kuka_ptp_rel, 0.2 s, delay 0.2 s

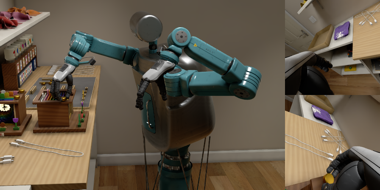R joints 123 15 -90 98 77 -73 61, 537 43 155, 0 0 -100, 89 45 -1, 24, tips 15 28 124, 24 67 125, 6 67 125. L joints 92 123 -32 130 104 -91 39, 297 469 246, 0 0 -100, -91 -42 0, 96, tips 15 12 123, 21 -106 124, 4 -106 125. Torso joints 177. Base. Camera 705 1598 638, -30 -91 -30, -95 31 1

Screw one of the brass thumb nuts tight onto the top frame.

R: PTP_REL {A1 3.64, A2 -2.67, A3 -3.15, A4 2.79, A5 -7.53, A6 -5.81, A7 23.61}
R: GRIP(4.0)
R: SET_thumb({thumb_x 0.9, thumb_y 11.0, thumb_z -3.1})
R: SET_index({index_x -0.9, index_y -2.3, index_z -1.7})
R: SET_middle({middle_x 0.0, middle_y -2.5, middle_z -2.7})
